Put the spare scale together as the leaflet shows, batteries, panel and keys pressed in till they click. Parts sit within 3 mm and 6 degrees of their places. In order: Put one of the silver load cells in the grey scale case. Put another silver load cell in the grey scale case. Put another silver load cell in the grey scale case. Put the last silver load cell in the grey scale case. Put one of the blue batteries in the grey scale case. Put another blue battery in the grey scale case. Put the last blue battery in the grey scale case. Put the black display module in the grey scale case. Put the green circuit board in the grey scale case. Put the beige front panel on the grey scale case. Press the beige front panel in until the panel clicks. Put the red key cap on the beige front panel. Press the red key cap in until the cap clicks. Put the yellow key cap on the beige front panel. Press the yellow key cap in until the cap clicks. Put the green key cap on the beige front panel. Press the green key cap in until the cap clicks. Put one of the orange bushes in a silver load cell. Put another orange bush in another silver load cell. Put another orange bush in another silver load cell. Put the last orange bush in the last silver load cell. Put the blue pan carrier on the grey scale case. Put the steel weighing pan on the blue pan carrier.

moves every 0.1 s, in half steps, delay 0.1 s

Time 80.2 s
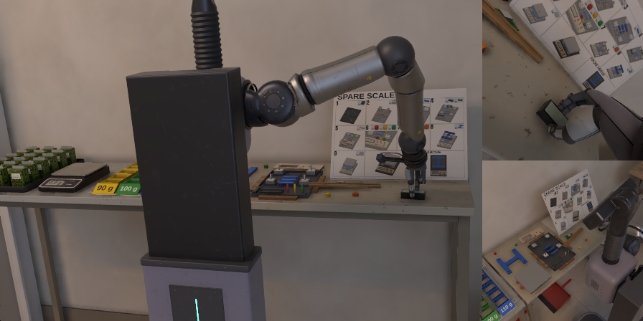C515 R613636633500600500543500590023t513522604i519558605m506558605r492534552e584533572

R489454503m499493498r500500498
R467430512500498500500
R441418521r500500498
R410424531500496500500
R388438540500496500500
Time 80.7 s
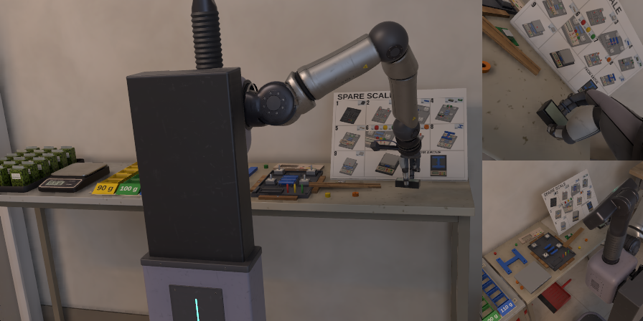C515 R608626635500600500542500591023t513522604i519558605m505557605r492534549e580524573

R373462545500494500500r500501499
R365480548e459448576
R362492550500494500500e462462584
R360498549e462470588
R360500549499496502500t500513496i500494499r499501499e459476594
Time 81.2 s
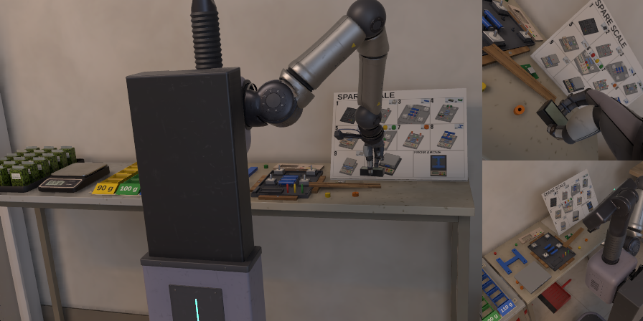C515 R584619644501600500539499592023t513522604i519558605m505557605r492535548e572511585

R361500548499496502500e453482595
R361500548500494500500e445486598
R361500548500494500500e436490597
R361500548500494500500e427492597
R361500548e418494592
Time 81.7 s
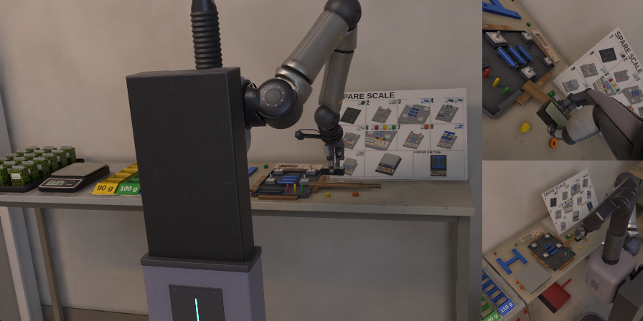C515 R557619654501600500536500593023t512522604i520558605m505558605r491536547e562507604

R362500546500496500500
R362502546500496500500
R362506546500494500500
R362514546
R373534541501494503500
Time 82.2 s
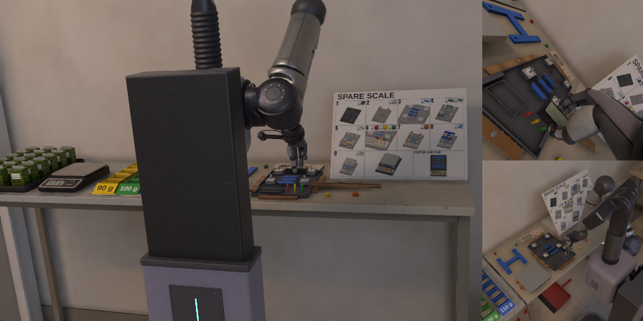C515 R531620664501600500533500594023t512522604i520558605m505558605r491536547e543506622

R390552536
R420562525
R450560516
R474542506500498500500
hold
